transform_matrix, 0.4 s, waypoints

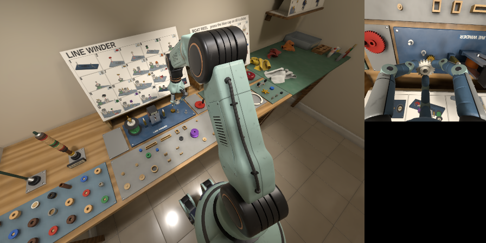R 541 -107 113, 0 0 -100, 46 89 0, 33, tips 0 -24 146, 21 12 147, -22 14 146. Base. Camera 36 170 669, 51 -32 -80, -53 -85 0
matrix: -0.890 0.456 -0.002 0.541 0.456 0.890 0.005 -0.107 0.004 0.003 -1.000 0.113; gripper: 0.033; thumb: 0.000 -0.024 0.146; index: 0.021 0.012 0.147; middle: -0.022 0.014 0.146
base: 0.000 0.000 0.000

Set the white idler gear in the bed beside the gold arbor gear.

matrix: -0.886 0.464 -0.003 0.540 0.464 0.886 0.002 -0.113 0.004 0.001 -1.000 0.049; gripper: 0.018; thumb: 0.000 -0.020 0.145; index: 0.015 0.008 0.144; middle: -0.015 0.010 0.143
